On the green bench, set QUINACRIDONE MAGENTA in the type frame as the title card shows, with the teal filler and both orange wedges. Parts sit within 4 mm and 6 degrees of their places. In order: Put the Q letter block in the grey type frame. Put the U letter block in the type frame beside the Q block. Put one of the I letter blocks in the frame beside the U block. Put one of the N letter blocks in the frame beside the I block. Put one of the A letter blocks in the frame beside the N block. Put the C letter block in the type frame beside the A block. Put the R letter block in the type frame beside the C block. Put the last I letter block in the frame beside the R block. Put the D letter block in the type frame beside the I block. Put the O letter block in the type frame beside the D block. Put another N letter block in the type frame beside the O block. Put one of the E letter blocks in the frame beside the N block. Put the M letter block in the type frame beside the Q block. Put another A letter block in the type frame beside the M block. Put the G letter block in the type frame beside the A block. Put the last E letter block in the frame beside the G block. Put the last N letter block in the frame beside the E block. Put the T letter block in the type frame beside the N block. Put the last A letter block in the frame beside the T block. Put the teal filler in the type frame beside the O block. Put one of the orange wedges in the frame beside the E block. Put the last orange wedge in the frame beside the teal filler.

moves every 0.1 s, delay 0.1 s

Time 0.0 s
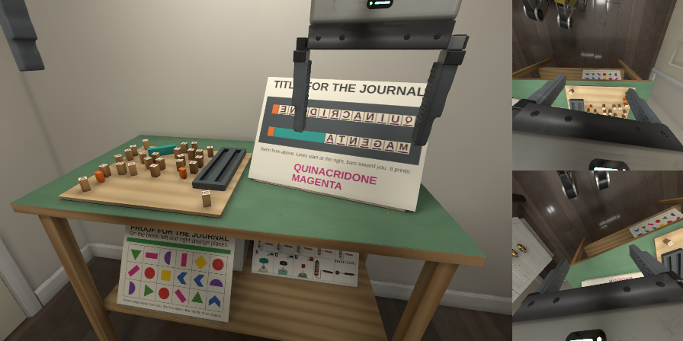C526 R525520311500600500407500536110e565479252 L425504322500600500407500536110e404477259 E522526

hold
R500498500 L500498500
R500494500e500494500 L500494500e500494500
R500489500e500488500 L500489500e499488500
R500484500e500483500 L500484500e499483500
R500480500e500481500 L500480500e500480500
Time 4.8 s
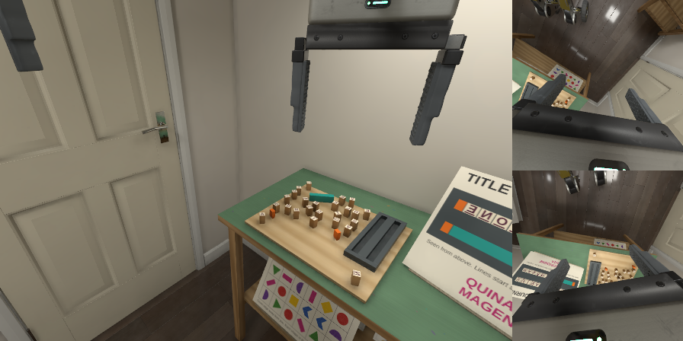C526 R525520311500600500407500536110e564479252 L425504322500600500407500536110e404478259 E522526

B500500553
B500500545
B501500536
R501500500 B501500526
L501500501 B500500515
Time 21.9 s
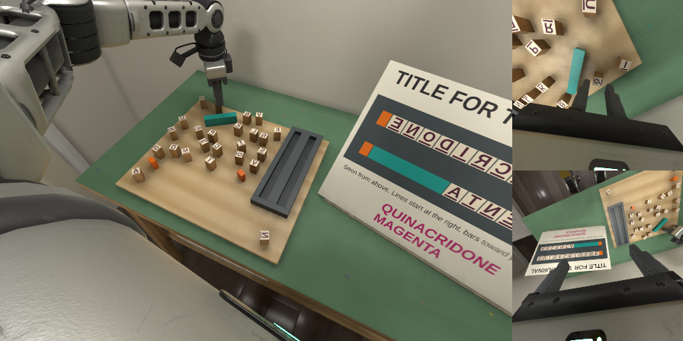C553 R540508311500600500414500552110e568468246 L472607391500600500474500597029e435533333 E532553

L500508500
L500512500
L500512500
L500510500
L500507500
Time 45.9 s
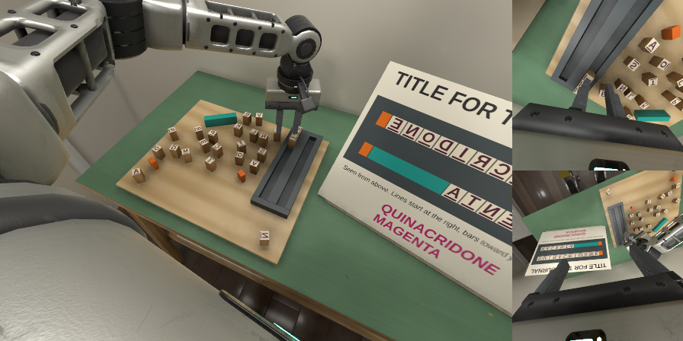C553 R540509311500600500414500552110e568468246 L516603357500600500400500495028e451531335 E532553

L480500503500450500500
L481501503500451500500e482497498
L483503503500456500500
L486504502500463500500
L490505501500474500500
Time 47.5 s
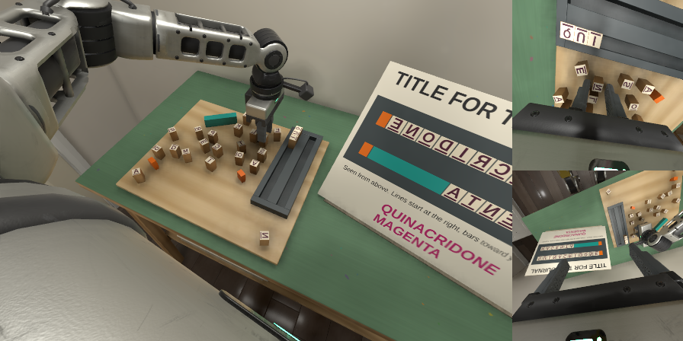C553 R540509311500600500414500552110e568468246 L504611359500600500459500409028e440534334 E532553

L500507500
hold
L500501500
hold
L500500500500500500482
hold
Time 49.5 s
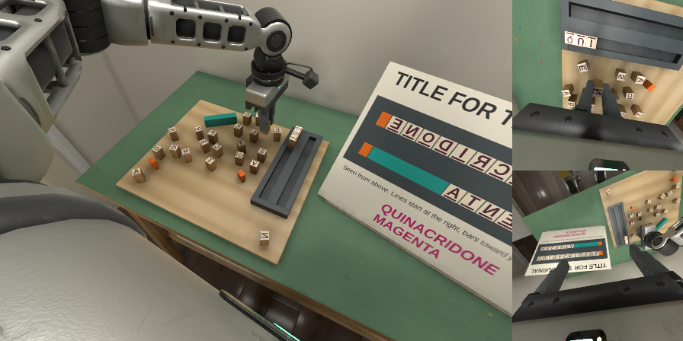C553 R540509311500600500414500552110e569468246 L505600359500600501448501415017e439529334 E532553

L516500491499545500500
L516500491500549500500e514499502
L516500490500551500500e514496502
L516500490500549500500
L515502492500544500500
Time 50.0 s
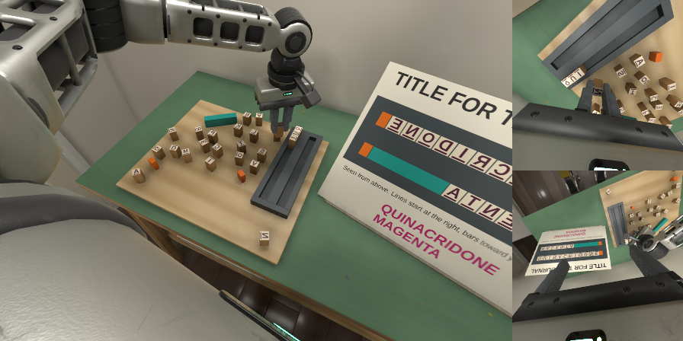C553 R540508311500600500414500552110e568468246 L513599354500600500401500483017e446528335 E532553

L512504493500537500500
L508506495500525500500
L505507497500515499500
L503512501500507499500
L502517503500502500500
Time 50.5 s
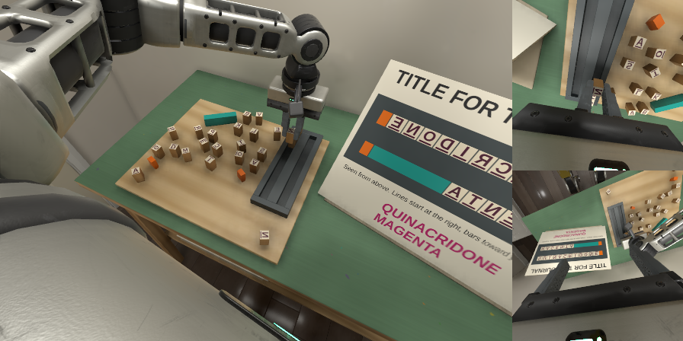C553 R540508311500600500414500552110e568468246 L519601350500600500409500541017e450530335 E532553

L501513503
L501506502
L500502501
hold
hold
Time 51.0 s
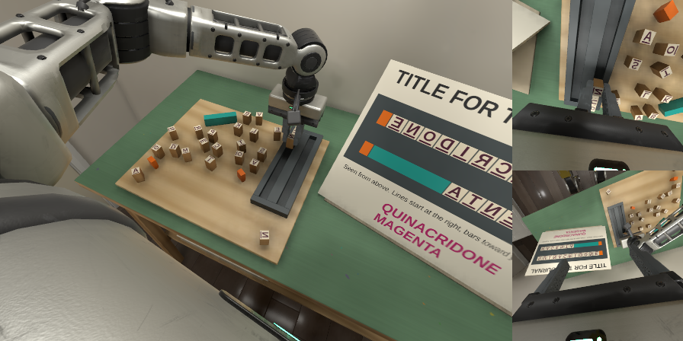C553 R540508311500600500414500552110e568468246 L520607352500600500410500543017e452533335 E532553

hold
L500500500
L500502500
L500503500
L500504500
L500505500
L500505500
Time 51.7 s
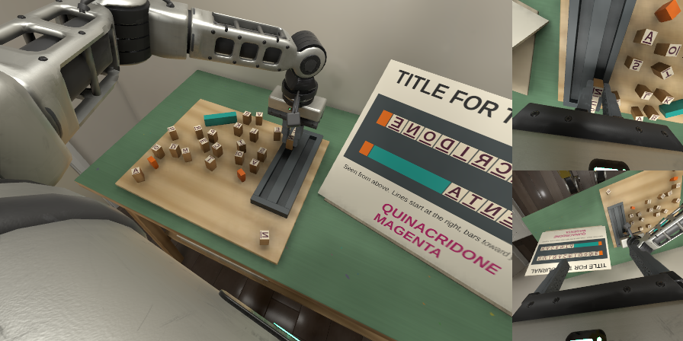C553 R540508311500600500414500552110e568468246 L520608352500600500410500543017e452533335 E532553

L500506501
L501506501e504498500
L501505501e504498500
Le502500500
L500502500
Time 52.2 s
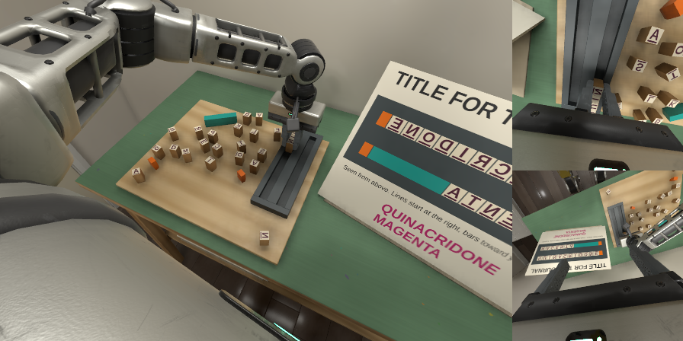C553 R540509311500600500414500552110e568468246 L520611352500600500410500543017e454534335 E532553

hold
hold
L500499500500500500511
hold
L500500500
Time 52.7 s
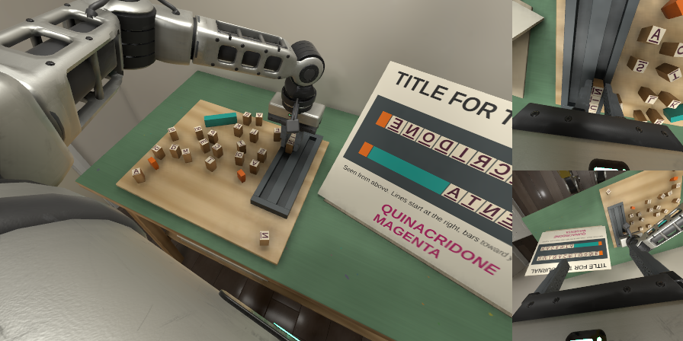C553 R540509311500600500414500552110e568468246 L520612352500600500410500543028e453535335 E532553

hold
hold
L500491500
L499483501500501500500
L496481505500508500500
L491484512500517500500
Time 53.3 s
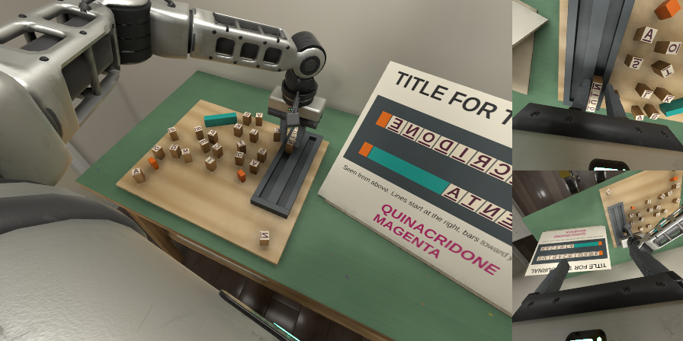C553 R540509311500600500414500552110e568468246 L520607352500600500411500545028e453533335 E532553

L485490523500528500500
L480497531500539500500
L476500535500545500500
L475501536500547500500e495499500
L477502534500544501500
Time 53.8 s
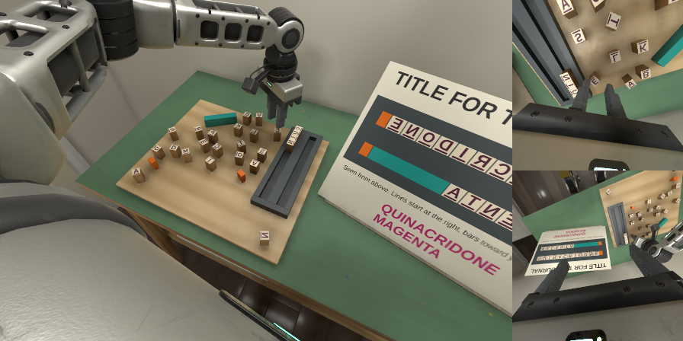C553 R540509311500600500414500552110e568468246 L509604367500600500457501590028e448532335 E532553

L481503529501539500500
L486506520501528500500
L491506513501517500500
L497505506500509500500
L499503503
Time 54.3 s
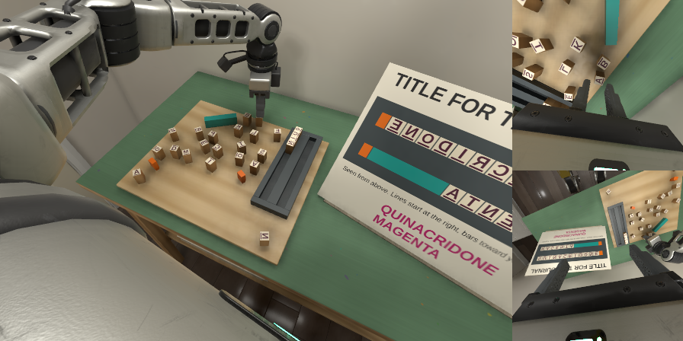C553 R540509311500600500414500552110e569468246 L501607379500600500510500600028e447534334 E532553

L500501501500501500500
hold
L500500500
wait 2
L500504500
L500508500
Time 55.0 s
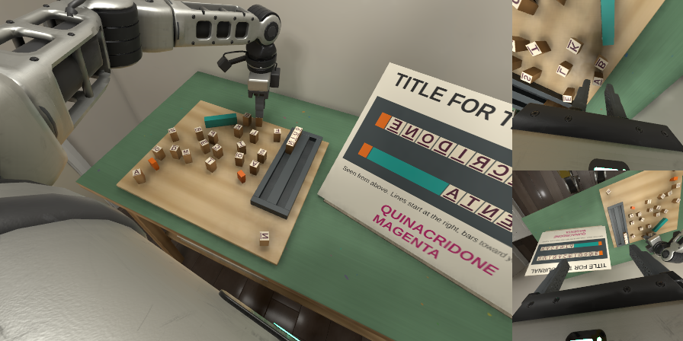C553 R540509311500600500414500552110e569468246 L501607380500600500512500599028e448534334 E532553

L500512500
L500513500
L500510500
L500506500
L500504500
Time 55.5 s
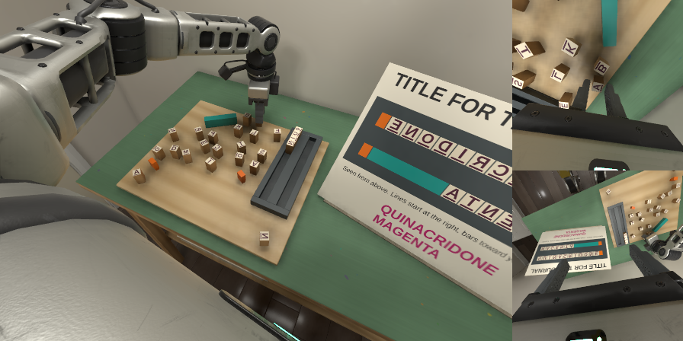C553 R540509311500600500414500552110e569468246 L501613380500600500512500599028e449537334 E532553

hold
hold
L500500500500500500482
hold
hold
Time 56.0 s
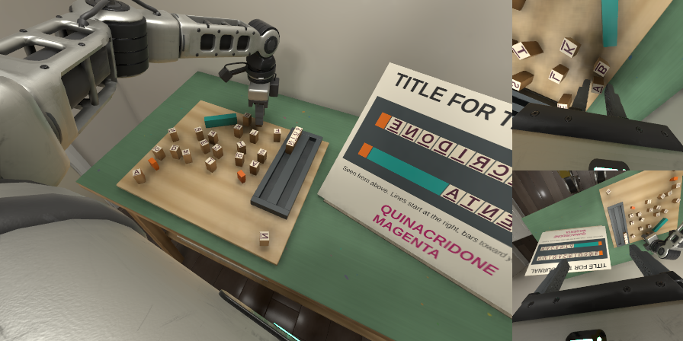C553 R540509311500600500414500552110e569468246 L501614380500600500512500599028e449538334 E532553

hold
hold
L500499499500500500493
hold
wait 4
L500493500
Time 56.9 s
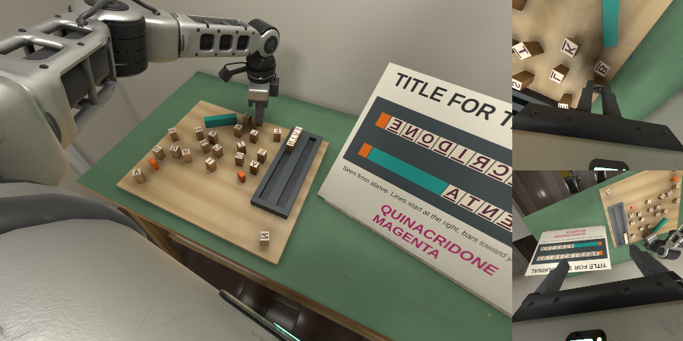C553 R540509311500600500414500552110e569468246 L501614379500600500512500599017e449538334 E532553

L500485500
L500477501e496486502
L500474500500501500500
L502477496500507501500
L505483490500515500500
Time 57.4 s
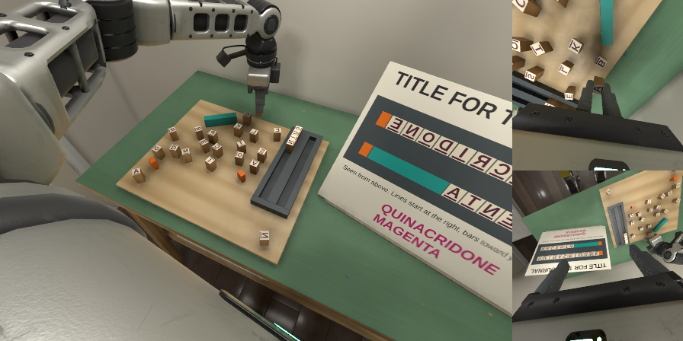C553 R540509311500600500414500552110e568468246 L501603379500600500513500599017e447532335 E532553

L508492483500527500500
L511497478500537500500
L513500474500544500500e498497500
L514500472500547500500e499497500
L514500471500548500500e500499500
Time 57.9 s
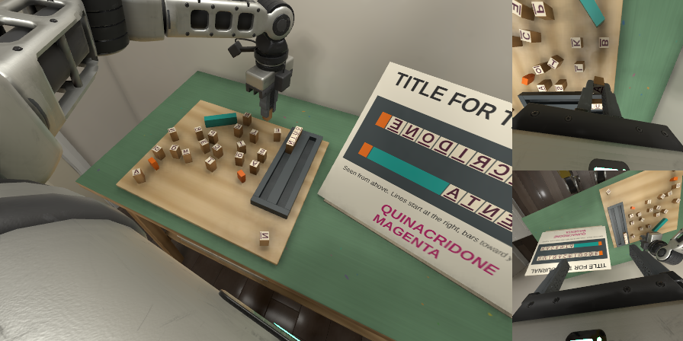C553 R540509311500600500414500552110e569468246 L507600368500600500570500571017e445530335 E532553

L514501471499548500500e501498500
L514501471499548500500
L514500472500547500500
L513501475500542500500
L511504479500535500500
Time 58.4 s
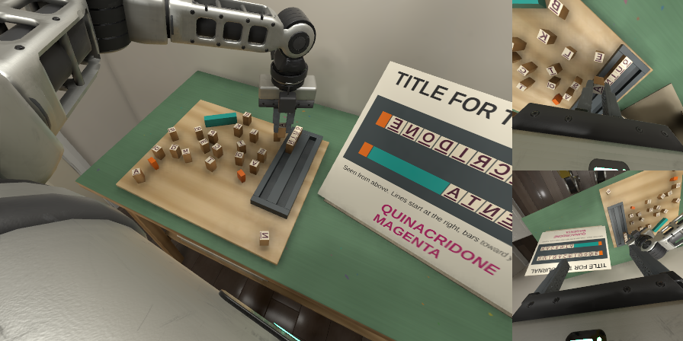C553 R540509311500600500414500552110e568468246 L514600353500600500599500489017e446529335 E532553

L507506485500525500500
L504508492500514500500
L502512498499506500500
L502516502e506504500
L501513502
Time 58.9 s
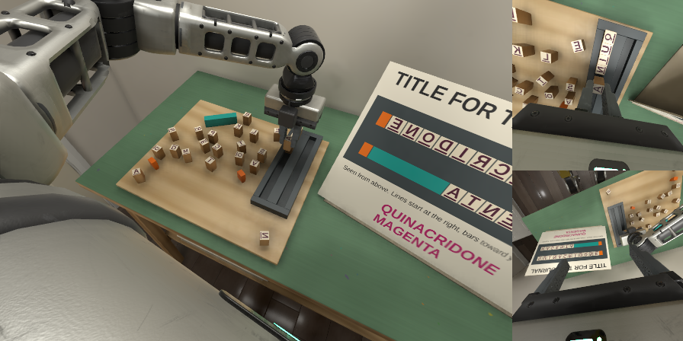C553 R540509311500600500414500552110e568468246 L518605347500600500590500457017e449531335 E532553

L501506502
hold
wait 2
L500501500
L500502501
L500504501
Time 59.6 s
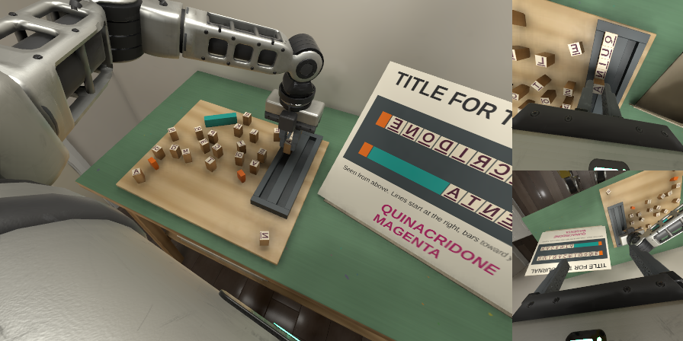C553 R540509311500600500414500552110e568468246 L518607348500600500590500457017e450532335 E532553

L500504501
L500505500
L501505500
L501506501
L500506501501501500500
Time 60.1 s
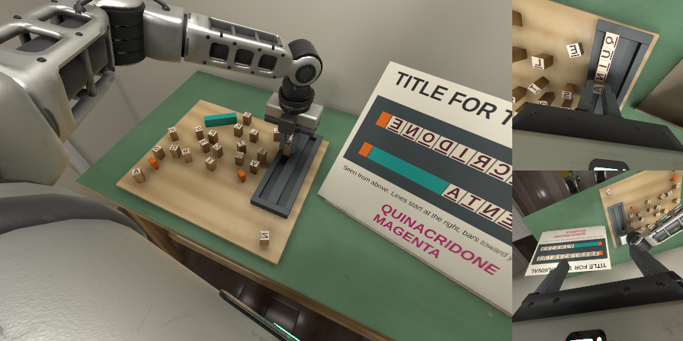C553 R540509311500600500414500552110e568468246 L518610348500600499590500457017e451534335 E532553

L500505501
L500503501
hold
hold
hold
L501500501500500500511
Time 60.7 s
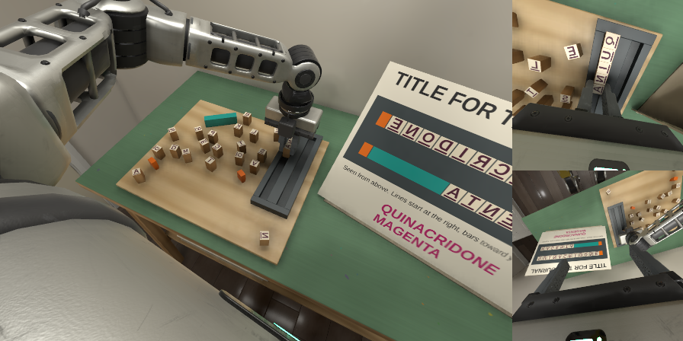C553 R540509311500600500414500552110e568468246 L518612348500600500590500456017e451535335 E532553

hold
hold
hold
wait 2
L500492500
L498484500500499500500
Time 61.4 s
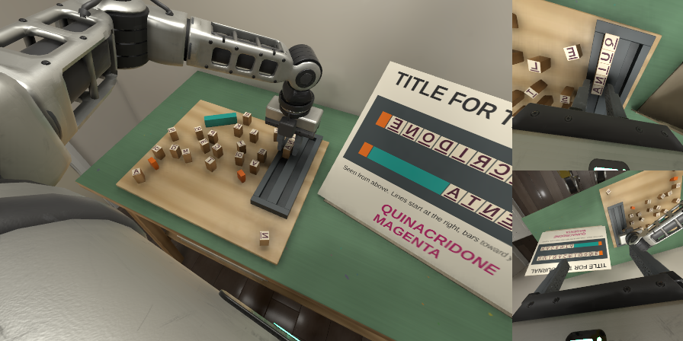C553 R540509311500600500414500552110e568468246 L518612348500600500590500456028e451535335 E532553

L492481500500493500500
L485484500500486500500
L473490502500477500500
L462497502500469500500
L456500502500463500500e459495492
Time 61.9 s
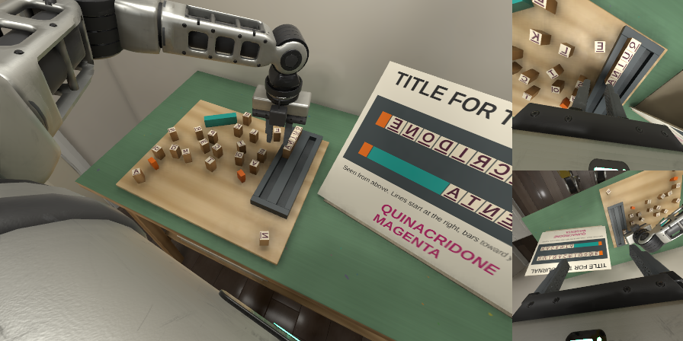C553 R540509311500600500414500552110e568468246 L509604349500600500598500482028e443531334 E532553

L453500502499459500500e458495489
L452500502499458500500e458497486
L452501501500459500500e459498483
L458502501500464500500
L465504501500470500500
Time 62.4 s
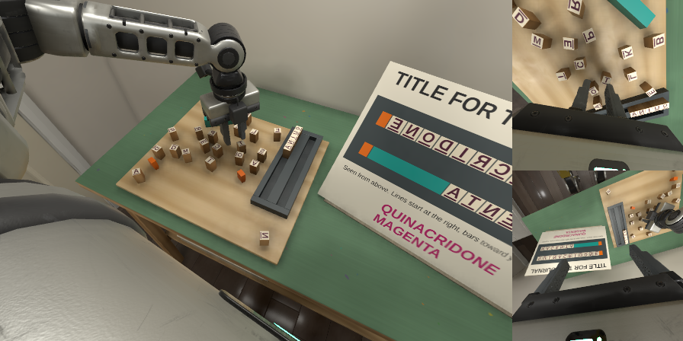C553 R540509311500600500414500552110e569468246 L483604350500600500583499555028e420529327 E532553

L476506502500479500500
L486507501500488501500
L493505500499494501500
L497503500
hold
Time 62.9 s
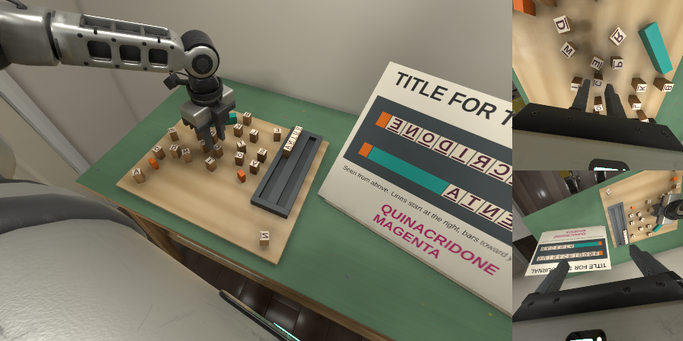C553 R540509311500600500414500552110e568468246 L474607350500600500564500577028e411530322 E532553

hold
hold
L500504500
L500509500
L500512500
L500512500
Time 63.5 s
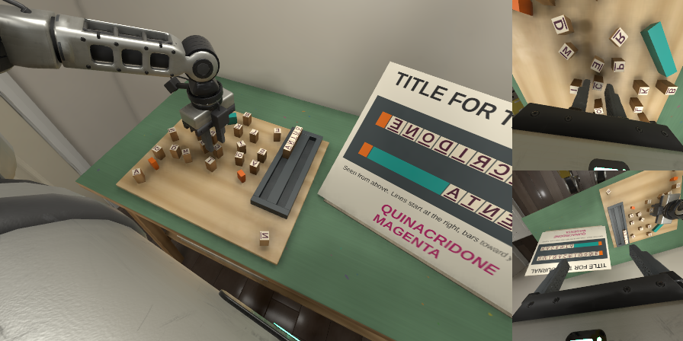C553 R540509311500600500414500552110e569468246 L473610350500600500564500577028e411530322 E532553

L500510500
L500507500
hold
hold
L500500500501500500482
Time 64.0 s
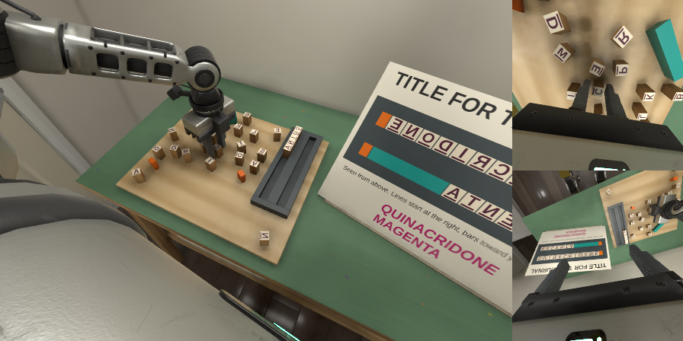C553 R540509311500600500414500552110e568468246 L473613350500600500564500577028e412532323 E532553

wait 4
L500500500500500500493
hold
hold
L500493500
L500485500
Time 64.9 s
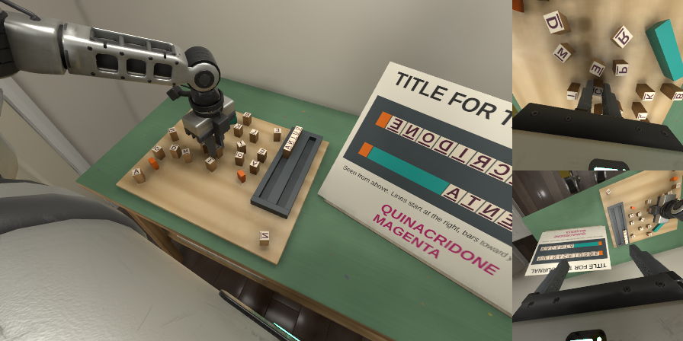C553 R540509311500600500414500552110e568468246 L473613350500600500564500577017e412532323 E532553

L500477500
L501474500499499500500
L506477499499493500500
L512484498500485500500
L521492496500474500500e513496509
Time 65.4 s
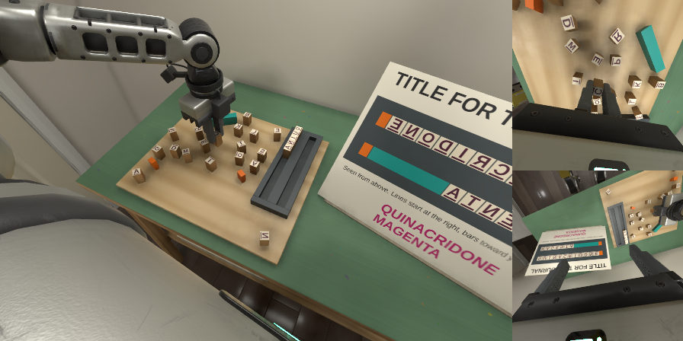C553 R540509311500600500414500552110e569468246 L475601350500600500558500581017e410529322 E532553

L528497495500465500500e521498513
L533500494500459500500e525501514
L536500493500455500500e528502514
L537500492500454500500
L537500492500453500500
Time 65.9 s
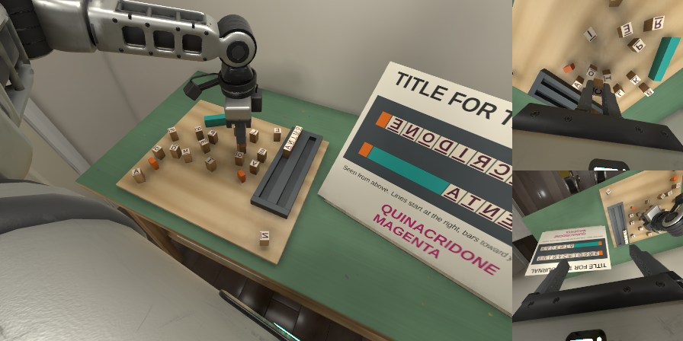C553 R540509311500600500414500552110e568468246 L492600347500600500489500599017e422529329 E532553

L537500493500453499500
L536500494500454499500e531503508
L532502494500459500500e529503506
L526504494500466500500e524504504
L518506496500477499500e516504502
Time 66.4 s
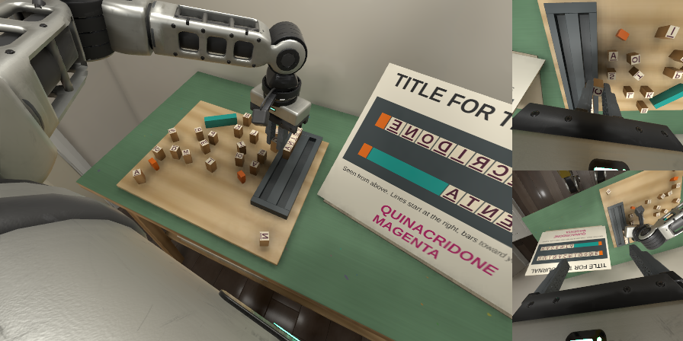C553 R540509311500600500414500552110e569468246 L511601343499600500420500559017e440532334 E532553

L511507499500486499500e510504501
L505512501500493500500e506506500
L502517502e506507500
L502513502
L501506502
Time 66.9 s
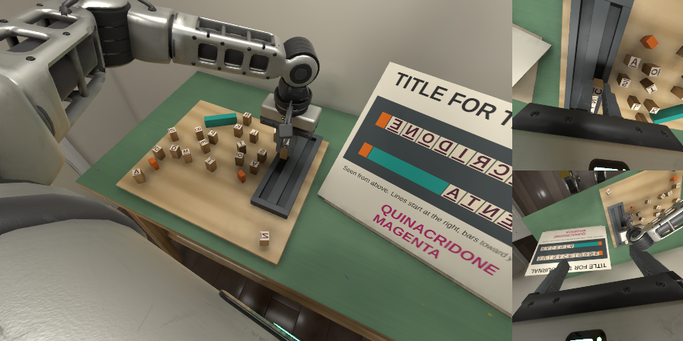C553 R540509311500600500414500552110e569468246 L515607343500600500410500543017e446534334 E532553

hold
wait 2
L500501500
L500502501
L501503501
L501504500
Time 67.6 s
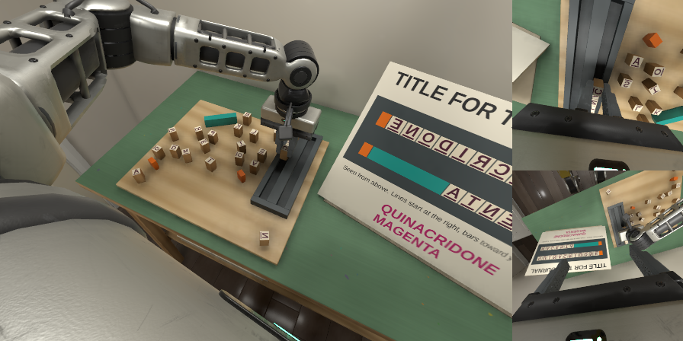C553 R540509311500600500414500552110e568468246 L516608344500600500410500543017e447535334 E532553

L500505500
L500505501
L500506501
L501506501
L501505501
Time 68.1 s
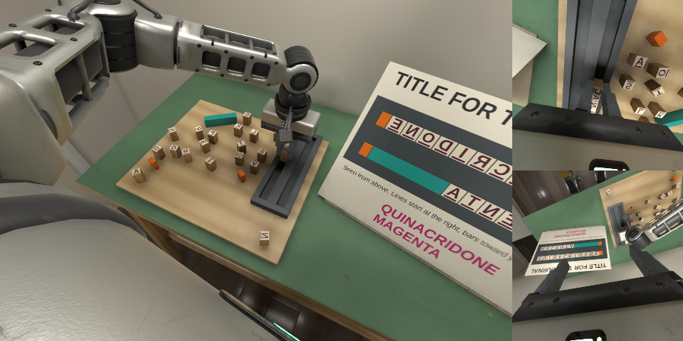C553 R540509311500600500414500552110e568468246 L516611344500600500410500543017e447536334 E532553

L500503501
L500501501
hold
hold
L500500500500500500511
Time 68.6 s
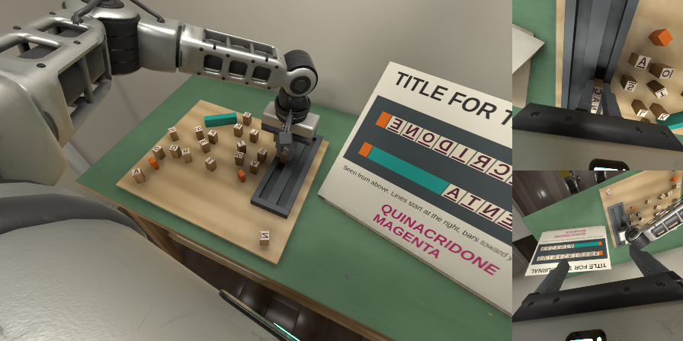C553 R540509311500600500414500552110e568468246 L516612344500600500410500543017e448537334 E532553

hold
hold
hold
L500491500
L499483501500501500500
L494480503501507500500
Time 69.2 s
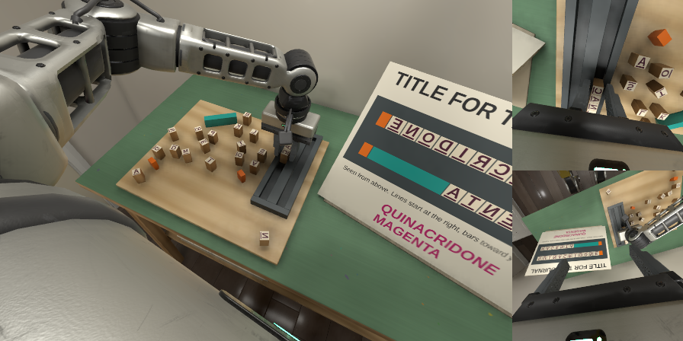C553 R540509311500600500414500552110e568468246 L516611344500600500410500543028e447536334 E532553

L487484505500515500500
L477491509500527500500
L468497512500537500500
L462500515500543500500e469493494
L460500516500547500500
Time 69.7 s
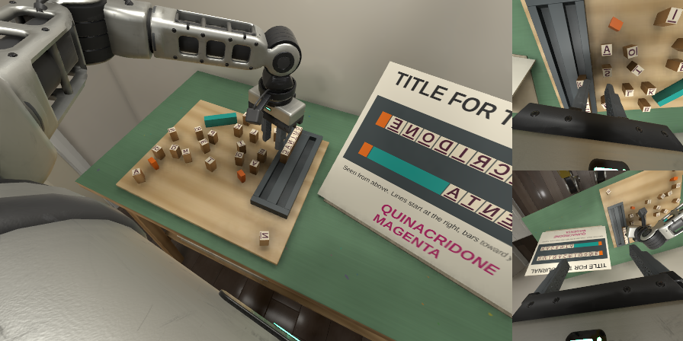C553 R540509311500600500414500552110e568468246 L506604348500600500433500574028e437533333 E532553

L459500517500549500500
L459500516500549500500
L459500516500549501500
L459500516500549501500
L458500517500549500500e475495487
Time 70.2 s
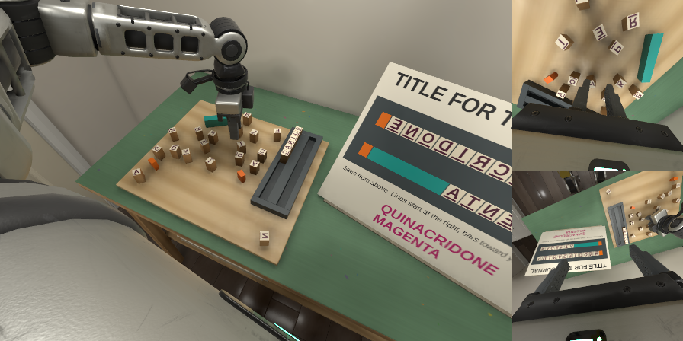C553 R540509311500600500414500552110e569468246 L484604357500600500518500598028e420531327 E532553

L459501516500548500500e479496488
L464502515500543500500e484497490
L470504512500536500500
L479506508501525500500
L488506505501515501500
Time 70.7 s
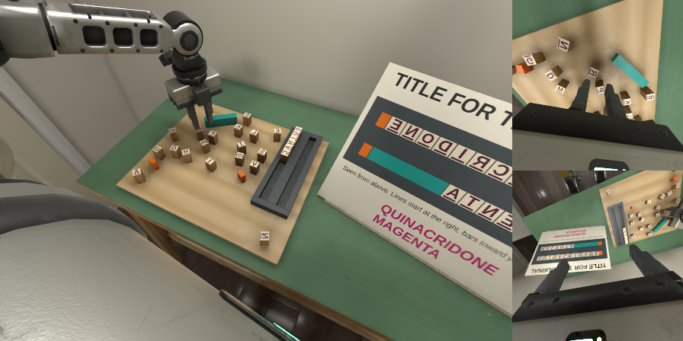C553 R540509311500600500414500552110e569468246 L463605365501600499585500553028e410529321 E532553

L495504503500507501500
L498503501500503500500
hold
hold
hold
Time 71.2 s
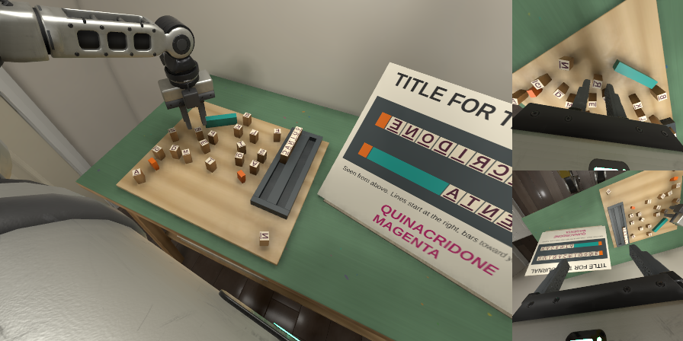C553 R540509311500600500414500552110e569468246 L460607366500600500592500540028e409530321 E532553

L500504500
L500509500
L500512500
L500512500
L500510500
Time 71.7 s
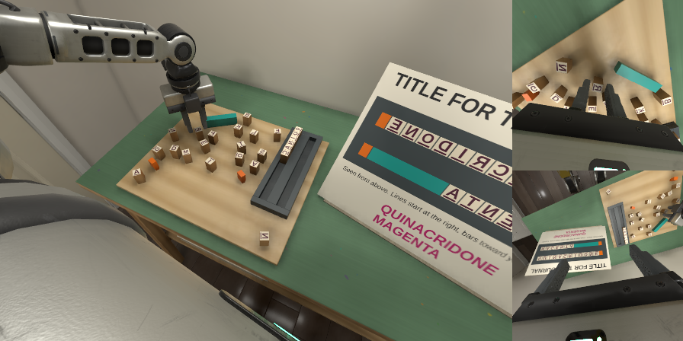C553 R540509311500600500414500552110e569468246 L460611366500600500592500540028e409531321 E532553

L500507500
hold
L500501500
L500500500500500500482
hold
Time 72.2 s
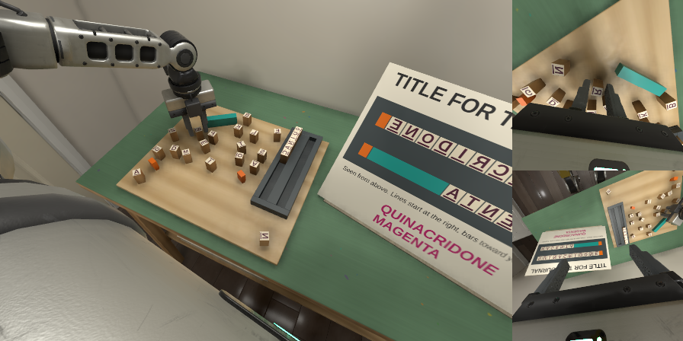C553 R540509311500600500414500552110e569468246 L460614366500600500592500540028e410532321 E532553

hold
hold
hold
L500500500500500500493
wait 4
L500493500
L500485500
L500477500
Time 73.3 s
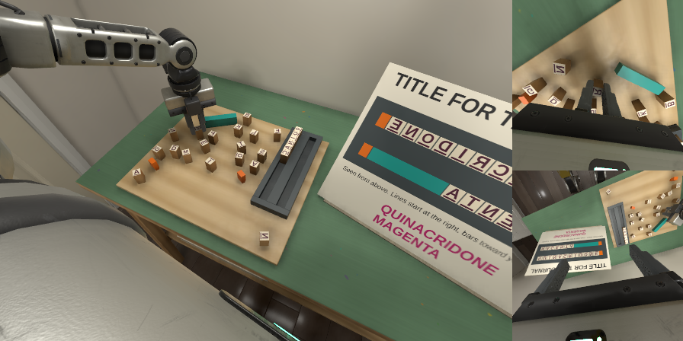C553 R540509311500600500414500552110e569468246 L460612366500600500592500540017e410531321 E532553

L501474499500499500500
L506477497500493500500
L513484493499485500500
L522492488499473500500
L531497484500463500500e512498509
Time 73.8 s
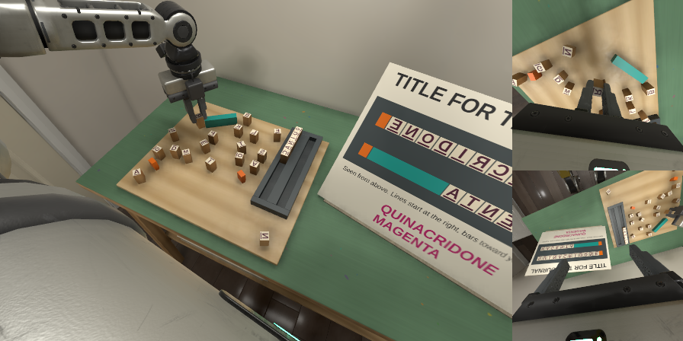C553 R540509311500600500414500552110e569468246 L464600364501600500583500555017e408529320 E532553

L536500481500456501500e516497511
L539500480500453500500
L539500479500451500500
L539500479499451500500
L539501479499451499500
